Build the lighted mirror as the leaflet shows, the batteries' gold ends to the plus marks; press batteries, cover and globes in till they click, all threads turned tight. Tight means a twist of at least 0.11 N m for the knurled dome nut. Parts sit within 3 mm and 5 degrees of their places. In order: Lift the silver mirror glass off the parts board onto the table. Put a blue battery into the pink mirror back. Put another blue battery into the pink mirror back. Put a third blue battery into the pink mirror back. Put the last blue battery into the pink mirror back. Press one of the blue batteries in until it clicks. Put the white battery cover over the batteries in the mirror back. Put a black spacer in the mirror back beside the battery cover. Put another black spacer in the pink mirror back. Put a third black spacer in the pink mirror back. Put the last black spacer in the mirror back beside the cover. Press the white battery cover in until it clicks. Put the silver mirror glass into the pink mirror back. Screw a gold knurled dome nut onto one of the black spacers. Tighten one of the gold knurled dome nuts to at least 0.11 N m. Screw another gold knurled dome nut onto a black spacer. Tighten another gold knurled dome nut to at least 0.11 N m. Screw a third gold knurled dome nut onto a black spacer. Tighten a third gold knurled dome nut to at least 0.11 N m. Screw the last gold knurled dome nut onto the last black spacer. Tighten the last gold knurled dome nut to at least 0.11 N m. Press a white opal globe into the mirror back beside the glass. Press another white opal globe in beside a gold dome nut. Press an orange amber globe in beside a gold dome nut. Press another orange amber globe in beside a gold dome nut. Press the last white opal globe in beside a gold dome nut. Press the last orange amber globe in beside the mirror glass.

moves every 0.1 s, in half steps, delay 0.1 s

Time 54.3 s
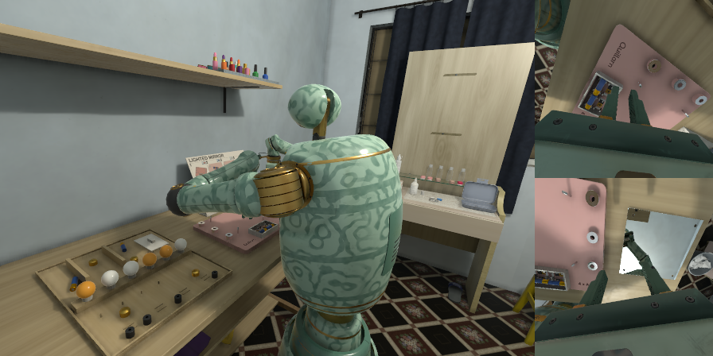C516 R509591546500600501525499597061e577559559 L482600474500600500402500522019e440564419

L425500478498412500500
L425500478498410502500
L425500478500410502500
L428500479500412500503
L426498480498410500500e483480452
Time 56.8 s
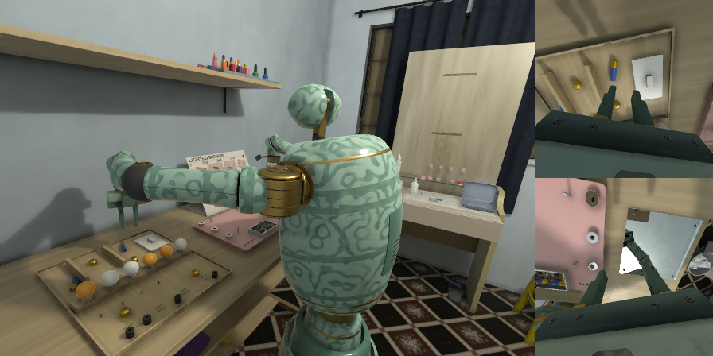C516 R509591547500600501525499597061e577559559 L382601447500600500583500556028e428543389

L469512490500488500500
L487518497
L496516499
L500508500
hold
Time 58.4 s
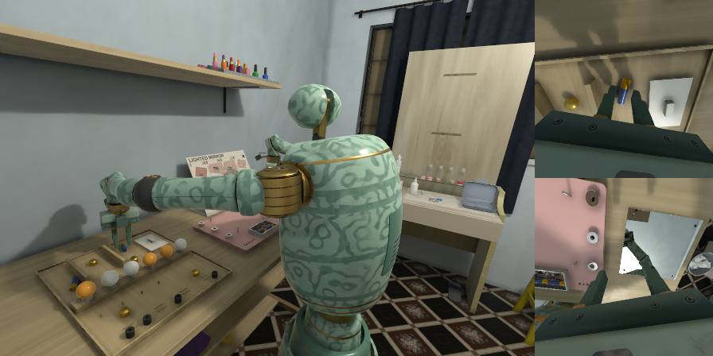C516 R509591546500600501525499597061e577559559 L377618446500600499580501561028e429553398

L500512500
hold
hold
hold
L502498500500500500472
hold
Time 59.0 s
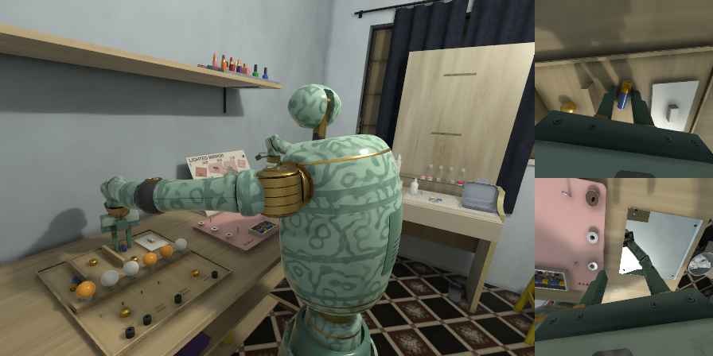C516 R509591546500600501525499597061e577559559 L377622446500600499580501561028e430555398

hold
hold
L502488500
L507470503
L513444505
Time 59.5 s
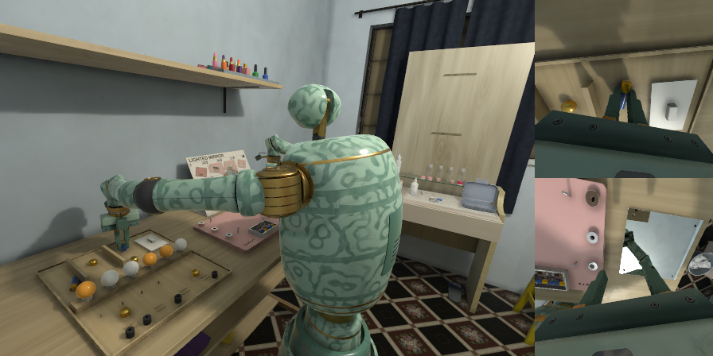C516 R509591547500600501525499597061e577559559 L377620446500600499580501561013e430554398

L522418507502502500500
L544412515502506500500e490446465
L575424526500512500500
L600450535498518498500
L614478542500526498500
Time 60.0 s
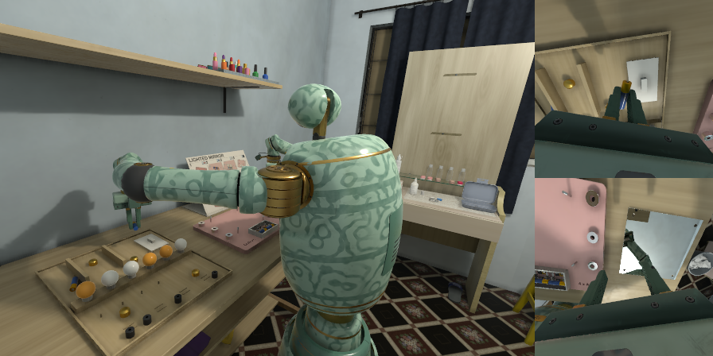C516 R509591546500600501525499597061e577559559 L389601451498600500583501556013e428543390

L618496544500532498500
L620500543500536498500
L621500545499538496500
L625500546500538498500
L623500545500538498500
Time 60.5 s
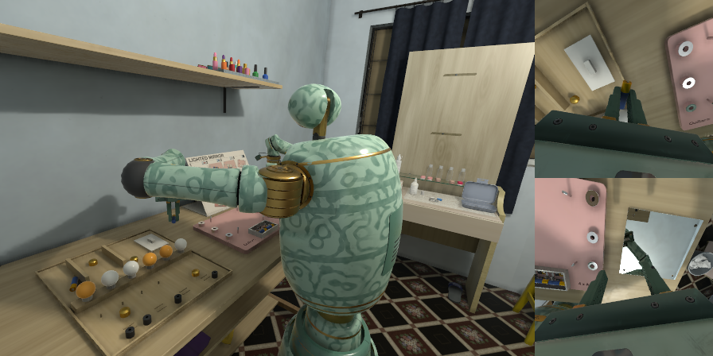C516 R509591546500600501525499597061e577559559 L417600461499600500595501531013e428541390

L620500543500538498500
L621500545502538498500
L621500545502538498500
L618498544500538498500
L620498543500538500500
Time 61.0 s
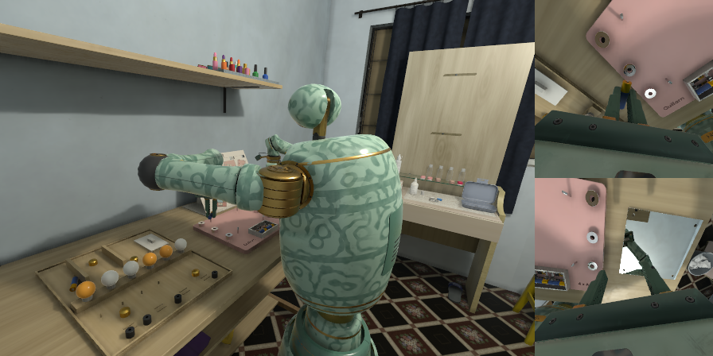C516 R509591546500600501525499597061e577559559 L452600475499600500600501494013e430540403

L618498542502538500500
L618500544502538498500
L618500544500536498500
L618500544500536500500
L607512540502534500500
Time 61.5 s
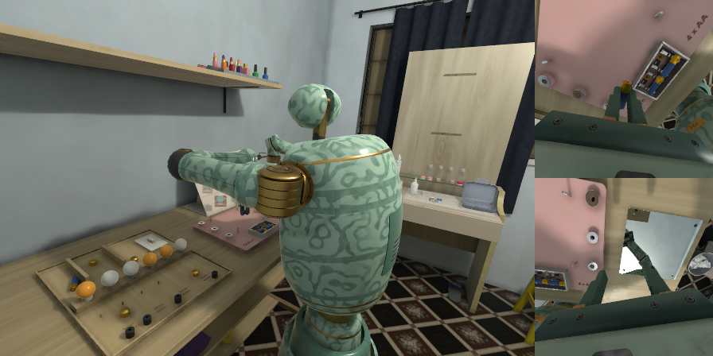C516 R509591547500600501525499597061e577559559 L483601486499600499592500460013e440540425

L591536531502530498500
L564552521502522498500
L534554513502514500500
L513538505
L504518499500502500500
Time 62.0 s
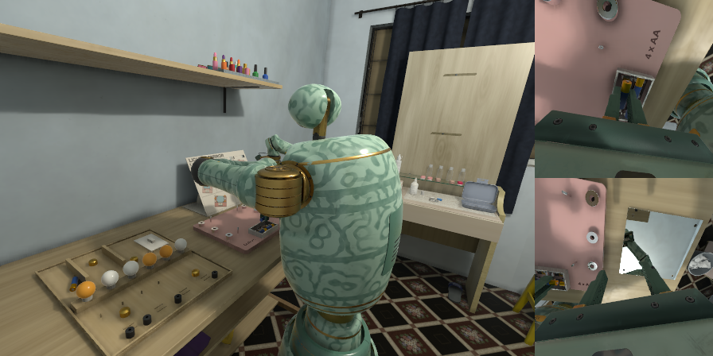C516 R509591547500600501525499597061e577559559 L501611493499600500581500441013e452547439

L500504498
hold
hold
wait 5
L502506498
L502516498
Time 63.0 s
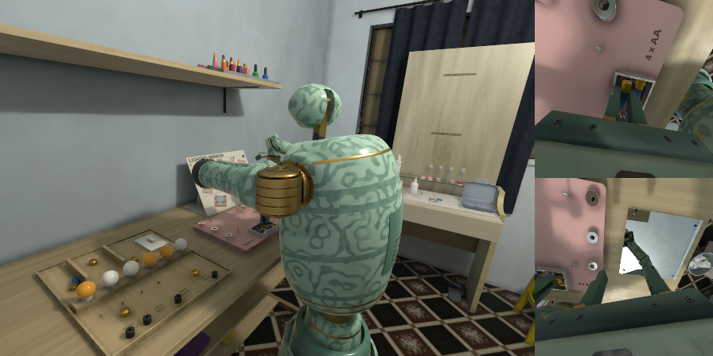C516 R509591547500600501525499597061e577559559 L501612493499600500581500441013e453549440

L502520498500502500500
L502518498
L502518498
L500516500e500520498
hold
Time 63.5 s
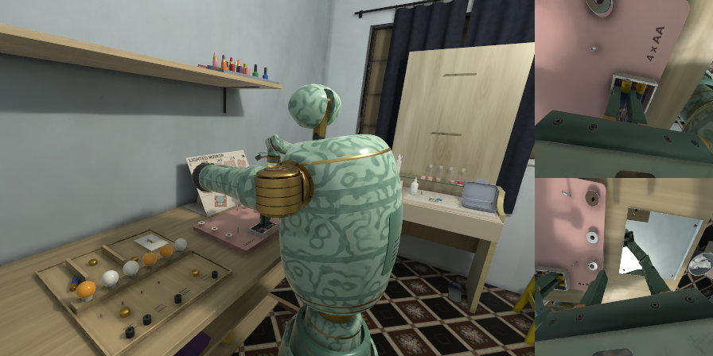C516 R509591547500600501525499597061e577559559 L501617493499600499580500441013e453552439

L500502500
hold
hold
L500500500500500500510
L500500500500500500503
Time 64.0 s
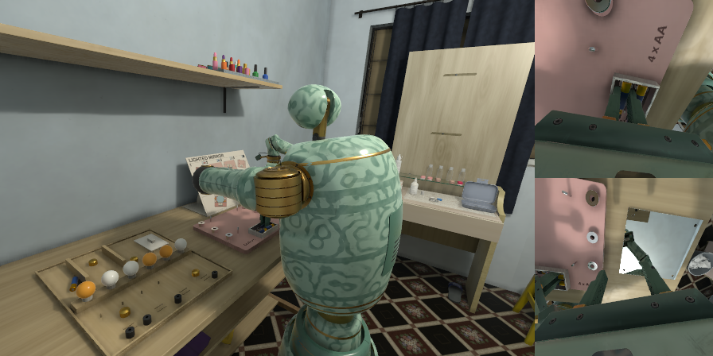C516 R509591546500600501525499597061e577559559 L501618493500600499580500441013e453554439

L498498500
L498488500
L500472498
L495458495
L486448491
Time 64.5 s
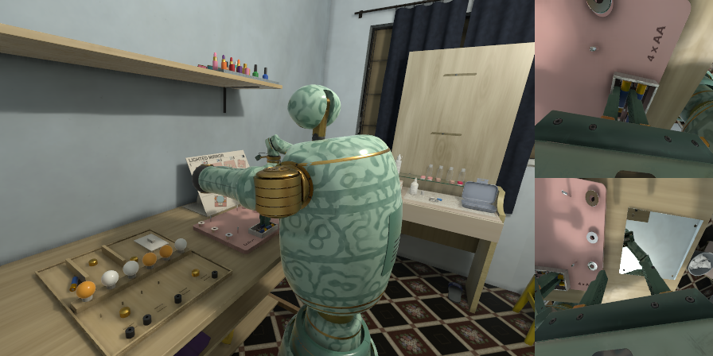C516 R509591547500600501525499597061e577559559 L501616493500600499580500441016e453553439

L468438476
L449432462500498500500
L424452445500492500500
L405478431500486500500
L395496423500480500500e435498393
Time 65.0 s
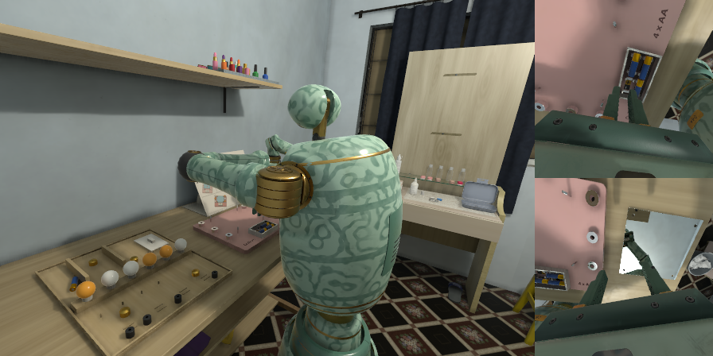C516 R509591547500600501525500597061e577559559 L492602487500600500581500442016e443541430

L394500421498474500503e445504389
L394502421498470500500
L394502421498468500500
L392502421498466500500
L395502423498466500500
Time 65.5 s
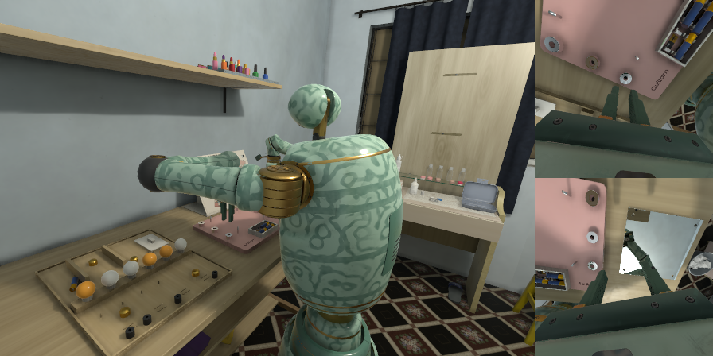C516 R509591547500600501525500597061e577559559 L462601465500600501593500463019e429541400

L395502423498466500500
L395502423498466500503
L395500423498466500500
L392500421498466500500
L395502423500466500500
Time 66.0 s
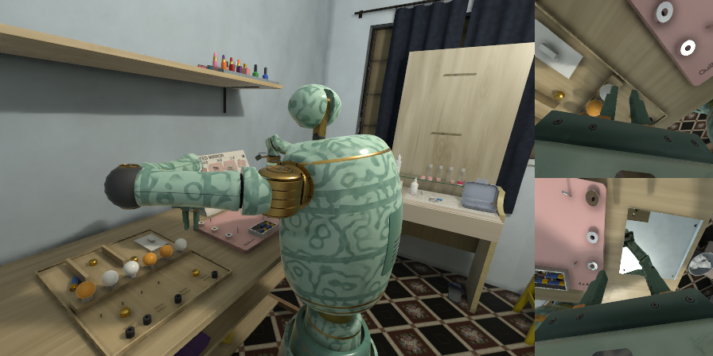C516 R509591546500600501525500597061e577559559 L434601445500600500600500494022e428541372

L397502424500468502500
L395500425498468502500
L395500423498466502500
L393500423498466500500
L393500423500468500500
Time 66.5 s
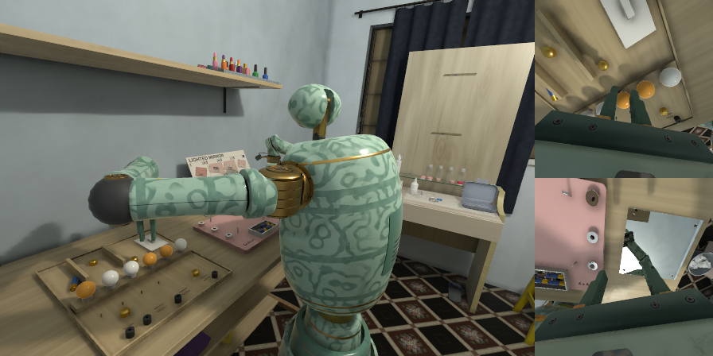C516 R509591546500600501525499597061e577559559 L406601424501600500597499524022e432542356

L395500425500472502500
L398500426498478502500
L401500430498484502500
L410502438498490502500
L437512455
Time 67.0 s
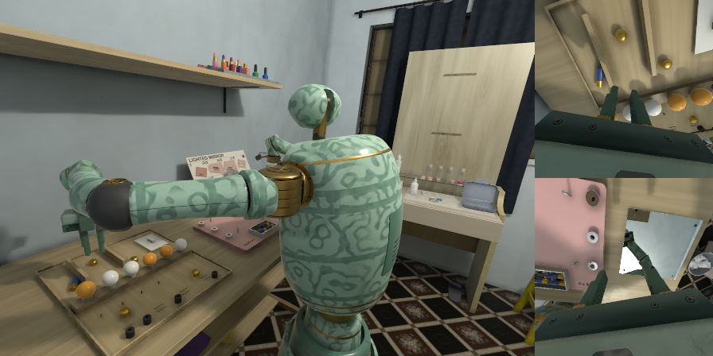C516 R509591546500600501525499597061e577559559 L379601405501600501589499546022e432544356

L466520477
L486516493
L496506499500500502500
hold
hold
